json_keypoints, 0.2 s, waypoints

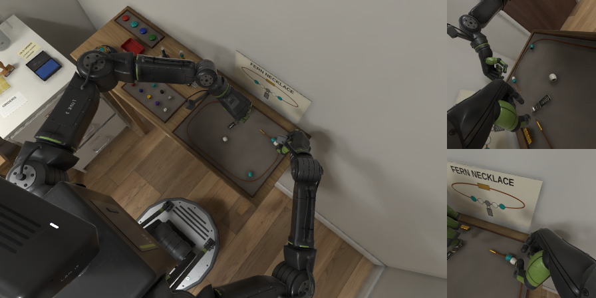R 595 -143 944, -6 47 -88, 100 0 -6, 6, tips 18 32 106, 18 62 108, 6 43 74, -10 40 66, -21 39 59. L 580 35 950, 33 -5 -94, 14 99 0, 14, tips 15 -27 125, 15 -68 126, 7 -43 74, -10 -40 66, -21 -39 59. Base. Camera 244 -186 1795, 23 20 -95, 65 -76 -1
{"right": {"points": [602.1, -199.9, 1049.1, 582.5, -143.3, 944.3, 608.3, -143.3, 942.7], "thumb": [17.8, 31.9, 106.2], "index": [18.0, 62.3, 107.7], "middle": [6.1, 43.4, 74.3], "ring": [-10.0, 40.0, 65.9], "little": [-21.2, 38.9, 59.4]}, "left": {"points": [539.6, 40.3, 1062.5, 582.1, 51.4, 949.5, 577.4, 18.0, 949.5], "thumb": [14.6, -26.9, 125.0], "index": [14.8, -68.0, 126.4], "middle": [6.7, -43.4, 74.4], "ring": [-9.9, -39.6, 65.9], "little": [-21.3, -39.5, 58.9]}, "base": [0.0, 0.0, 0.000]}

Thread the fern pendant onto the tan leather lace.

{"right": {"points": [602.0, -199.8, 1049.1, 582.3, -143.2, 944.3, 608.3, -143.2, 942.7], "thumb": [17.5, 32.3, 106.4], "index": [17.6, 62.5, 107.6], "middle": [5.7, 43.5, 74.1], "ring": [-10.1, 39.9, 65.8], "little": [-20.8, 38.9, 59.5]}, "left": {"points": [539.4, 40.2, 1062.5, 585.1, 73.9, 949.6, 574.1, -4.6, 949.5], "thumb": [14.6, 7.1, 124.0], "index": [14.8, -102.0, 124.4], "middle": [6.6, -43.3, 74.4], "ring": [-10.0, -39.8, 65.5], "little": [-21.0, -39.4, 58.9]}}
